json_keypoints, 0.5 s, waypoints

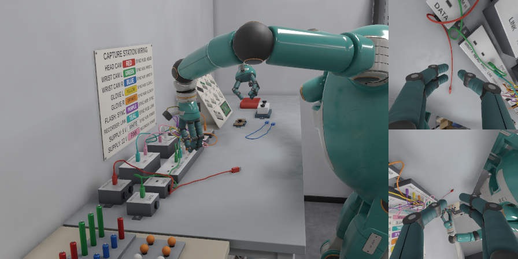R 415 -308 1005, -12 74 -67, -97 7 25, 23, tips 0 -21 145, 12 19 147, -12 19 147. L 524 187 929, 0 -15 -99, 71 -70 11, 17, tips 0 17 146, 12 -17 147, -12 -17 147. Base. Camera 201 1359 1275, 25 -94 -24, -97 -25 -3
{"right": {"points": [428.7, -396.7, 1085.0, 435.2, -309.8, 999.7, 393.9, -307.0, 1010.2], "thumb": [0.0, -20.6, 145.5], "index": [11.5, 19.3, 146.8], "middle": [-11.5, 19.2, 146.7]}, "left": {"points": [523.9, 204.5, 1047.7, 537.3, 174.0, 930.9, 511.1, 199.6, 927.1], "thumb": [0.0, 17.1, 145.7], "index": [11.5, -16.8, 146.7], "middle": [-11.5, -16.8, 146.7]}, "base": [0.0, 0.0, 0.000]}

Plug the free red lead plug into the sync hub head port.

{"right": {"points": [428.9, -396.6, 1084.7, 435.3, -309.7, 999.4, 394.0, -306.9, 1009.9], "thumb": [0.0, -19.9, 144.8], "index": [11.5, 19.1, 146.8], "middle": [-11.5, 19.5, 146.8]}, "left": {"points": [494.6, 149.2, 999.4, 462.2, 95.5, 895.5, 431.6, 114.6, 901.6], "thumb": [0.0, 17.5, 145.8], "index": [11.5, -16.2, 146.7], "middle": [-11.5, -16.0, 146.6]}, "base": [0.0, -0.1, 0.000]}
